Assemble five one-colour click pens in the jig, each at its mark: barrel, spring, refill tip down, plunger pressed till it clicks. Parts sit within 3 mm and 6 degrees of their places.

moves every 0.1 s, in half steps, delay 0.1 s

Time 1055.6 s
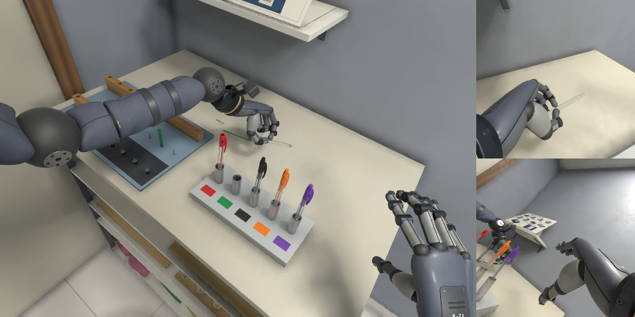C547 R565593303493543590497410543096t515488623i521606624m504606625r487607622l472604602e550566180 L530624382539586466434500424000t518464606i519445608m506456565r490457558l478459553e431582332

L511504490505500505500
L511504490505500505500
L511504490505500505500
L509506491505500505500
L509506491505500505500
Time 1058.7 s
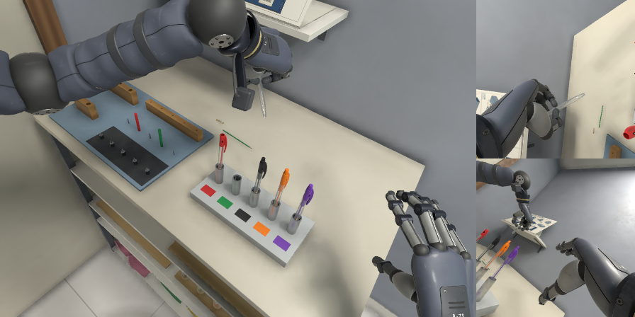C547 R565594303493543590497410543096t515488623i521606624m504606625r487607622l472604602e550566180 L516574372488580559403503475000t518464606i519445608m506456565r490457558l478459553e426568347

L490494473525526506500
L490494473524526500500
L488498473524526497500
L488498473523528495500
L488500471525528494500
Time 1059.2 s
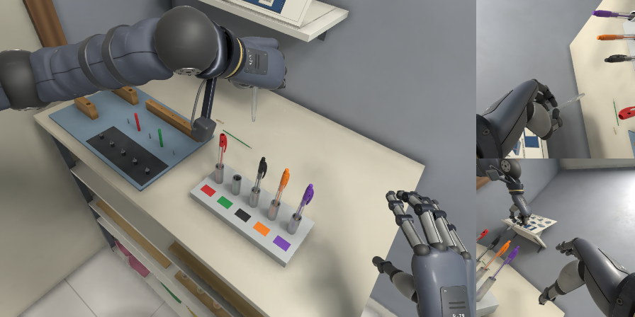C547 R565593303493543590497410543096t515488623i521606624m504606625r487607622l472604602e550566180 L514572365501563578400503499000t518464606i519445608m506456565r490457558l478459553e418569349

L490500471525526494500
L492504471523526495500
L492504473523526495500
L490504473523528495500
L490504473525528494500
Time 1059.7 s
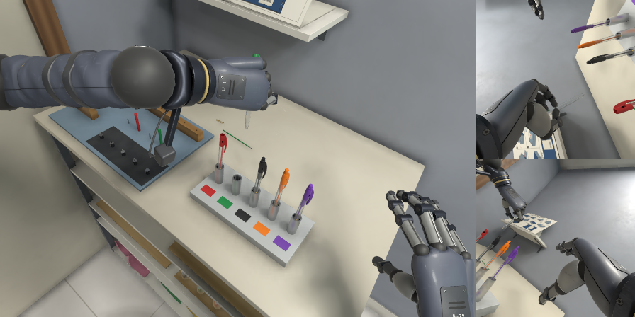C547 R565593303493543590497410543096t515488623i521606624m504606625r487607622l472604602e550566180 L512572357525543587403505525000t518464606i519445608m506456565r490457558l478459553e406571350

L490508475525526494500
L493510477523526493500
L493512481523528495500
L493520483523526495500
L494554485514516496500
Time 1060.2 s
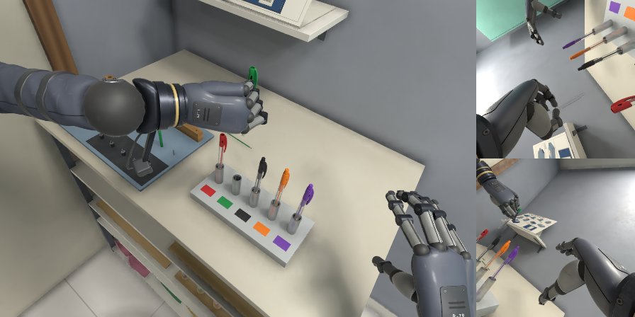C547 R565593303493543590497410543096t515488623i521606624m504606625r487607622l472604602e550566180 L511573351549521585413502549000t518464606i519445608m506456565r490457558l478459553e393572350

L496588486506506499500
L499598490e486546460
L501590496500500500500e488540461
L500568500e491530469
L498546500
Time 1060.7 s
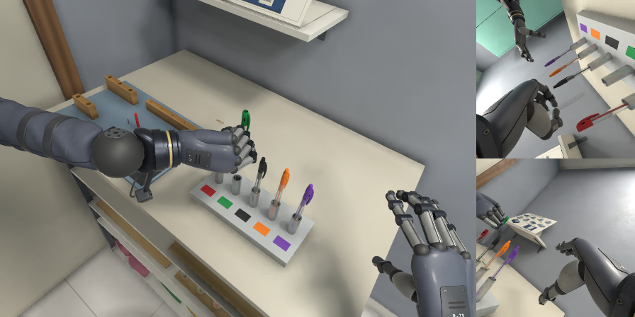C547 R565593303493543590497410543096t515488623i521606624m504606625r487607622l472604602e550566180 L510595348555515582417499556000t518464606i519445608m506456565r490457558l479459553e386583340

L500522500
hold
L500500500
hold
L498502500
L498514500
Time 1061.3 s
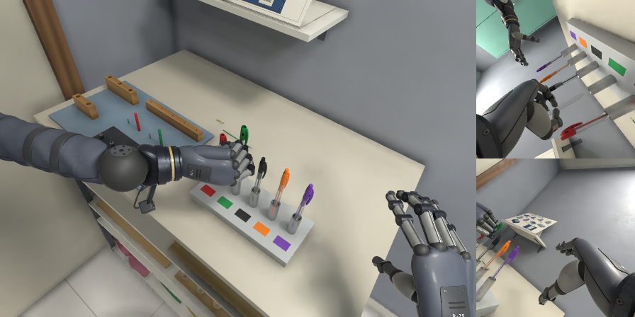C547 R565593303493543590497410543096t515488623i521606624m504606625r487607622l472604602e550566180 L510599348555515582417499556000t518464606i519445608m506456565r490457558l478459553e386584339

L500526500500500502500
L500538500
L500542500
L500538500
L500528500
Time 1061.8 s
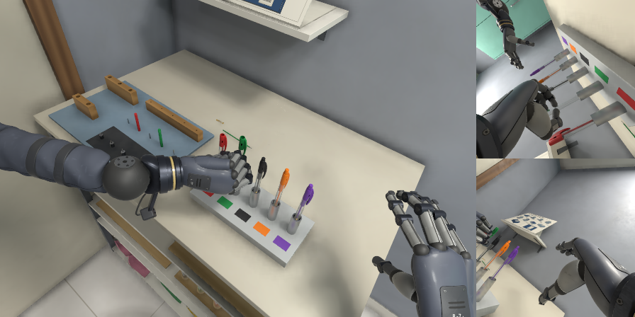C547 R565593303493543590497410543096t515488623i521606624m504606625r487607622l472604602e550566180 L510606348555515582417499556000t518464606i519445608m506456565r490457558l478459553e386587335

L498522500498500498500
L498516500t500497499
L498510500t500499499i500501499
Lt500501500i500499500
L500500500t500502500i500498500
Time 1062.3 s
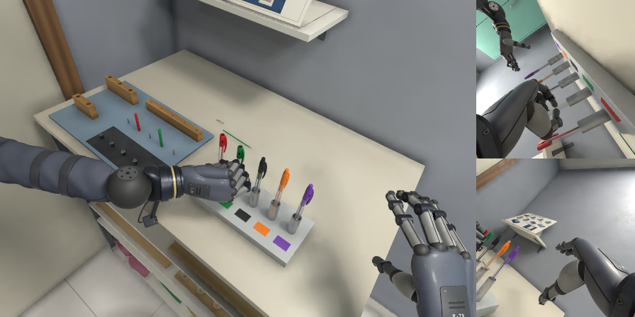C547 R565593303493543590497410543096t515488623i521606624m504606625r487607622l472604602e550566180 L510612348555515582417500556000t518464607i519445608m506456565r490457558l478459553e385590331

Lt500504501i500496500
Lt500503500i499494500m500501503r500500502l500500502
Lm500500506r500500503l500501504
Lm500500506r500502506
Lm500500505r500501504l500500503
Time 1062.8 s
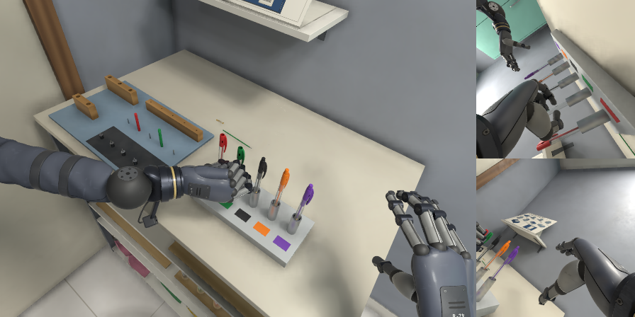C547 R565593303493543590497410543096t515488623i521606624m504606625r487607622l472604602e550566180 L510612348555516582417500556004t518467607i518438608m506457568r490458559l478460555e385590331

Li500501499m500500502l500500502
Lm500500502r500500502
Lm500500502r500501503l500500501
Lr500500502l501500501
L498500498r500501501
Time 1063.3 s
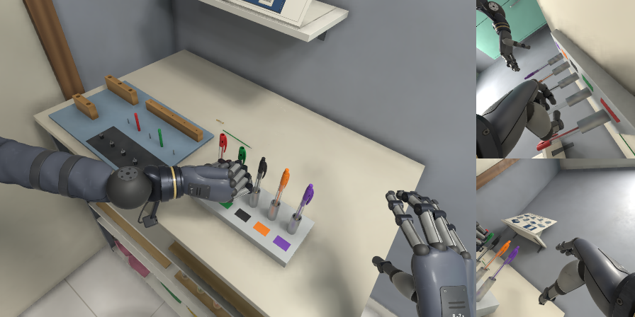C547 R565593303493543590497410543096t515488623i521606624m504606625r487607622l472604602e550566180 L510612348555516582417500556005t518468606i518438608m506457573r490459566l478460558e385590331

L493500491
L487498480l500501501
L476494463
L471482456
L479452469e485482518
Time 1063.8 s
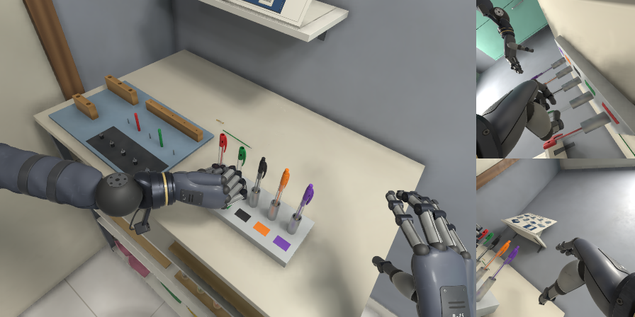C547 R565594303493543590497410543096t515488623i521606624m504606625r487607622l472604602e550566180 L506611342555516582417500556005t518467606i518438608m506457574r490460566l479461560e383591330

L492422489e500468540
L500416500e506466544
L500428502e509472535
L500446500e508480525
L500464498e507486517
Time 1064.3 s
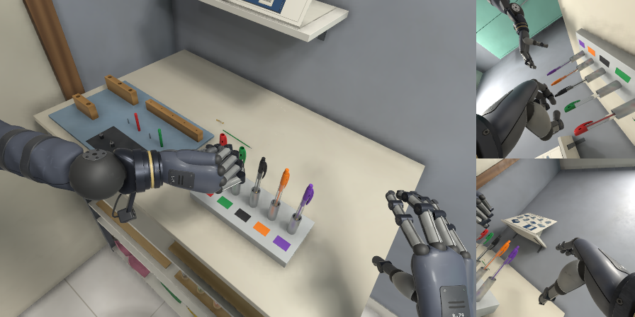C547 R565594303493543590497410543096t515488623i521606624m504606625r487607622l472604602e550566180 L505593340555516582417500556005t518467606i518438608m506457574r490460566l479461560e382584337

L500482498
hold
hold
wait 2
L499498506496498499500t500501500i500499500
L498498516492494497500
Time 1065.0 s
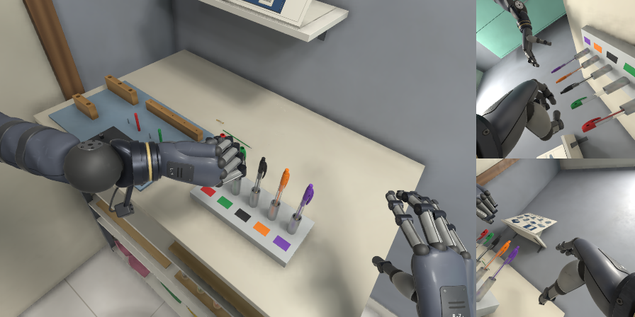C547 R565593303493543590497410543096t515488623i521606624m504606625r487607622l472604602e550566180 L504590340555516582417500556005t518467606i518438608m506457574r490460566l479461560e383582339

L498500529483488496500
L497502537477482495500
L497500545473478494500
L497500547471478494500i500501500
L497502547471478494500
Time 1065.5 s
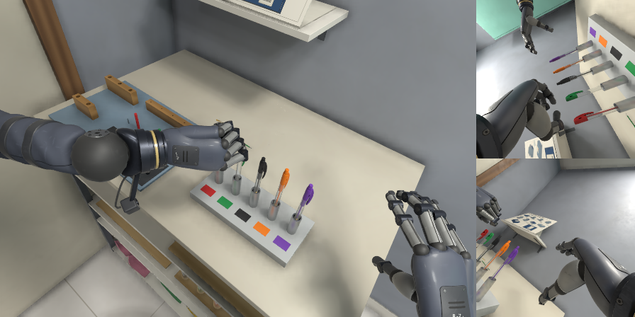C547 R565593303493543590497410543096t515488623i521606624m504606625r487607622l472604602e550566180 L504590348545527585411511544006t518468606i518437608m506457574r490460566l479461560e384583339

L497502549471476494500
L496510555469476494500
L497516559469478492500
L496520555471478492500
L497520547471476494500
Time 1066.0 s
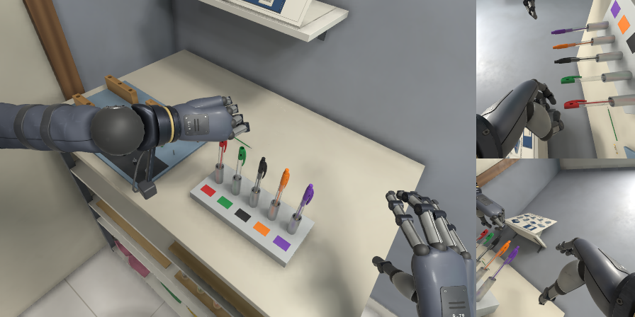C547 R565593303493543590497410543096t515488623i521606624m504606625r487607622l472604602e550566180 L502593362530550582405526519006t518469606i518438608m506457574r490460566l479461560e386584338

L497522547469476494500
L495524551469476494500
L496526553471478494500e515498506
L496526553471478494500e517496508
L496526553471476494500e519498505
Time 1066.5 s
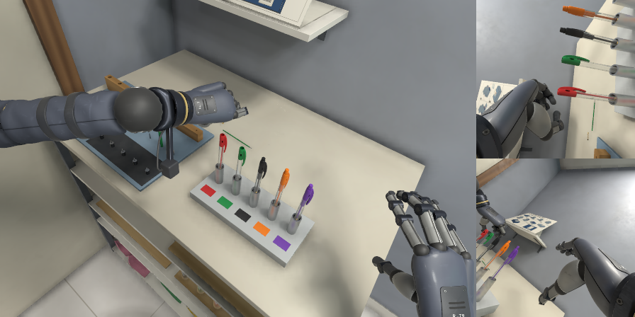C547 R565593303493543590497410543096t515488623i521606624m504606625r487607622l472604602e550566180 L501600375517570569406532490006t518469606i518438608m506457574r490460566l479461560e391585338

L495528551469476492500
L495526551469478492500
L495524551471478494500
L496528553471476494500
L494534555471476494500
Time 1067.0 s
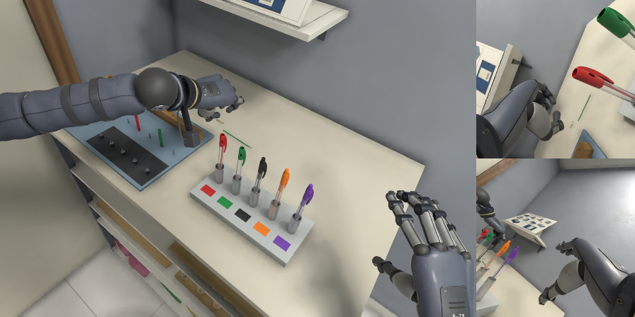C547 R565593303493543590497410543096t515488623i521606624m504606625r487607622l472604602e550566180 L499608388508586550413530462006t518469606i518438608m506457574r490460566l479461560e396584340

L493538560471478494500
L495542559469478492500
L494542557469476492500
L493542552471476494500
L493540552471478494500
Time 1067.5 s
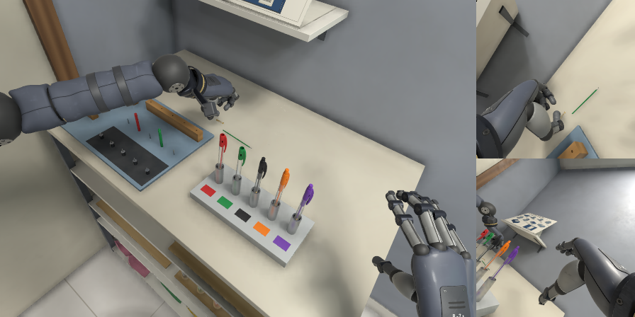C547 R565593303493543590497410543096t515488623i521606624m504606625r487607622l472604602e550566180 L498620404505598521427518434006t517469606i518438608m506457574r490460566l479461560e407582342

L496542553471478494500
L493540552473478494500
L493536546477480495500
L495528533483486496500
L497518521490492497500
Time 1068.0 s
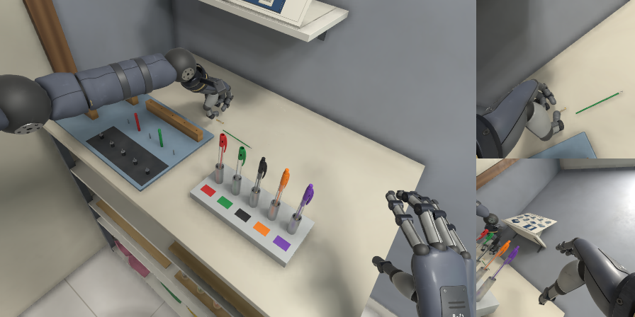C547 R565593303493543590497410543096t515488623i521606624m504606625r487607622l472604602e550566180 L497630415508600499441504420006t517469606i518438608m506457574r490460566l479461560e417576344

L497508510494496499500
L498502502
hold
hold
L500510500
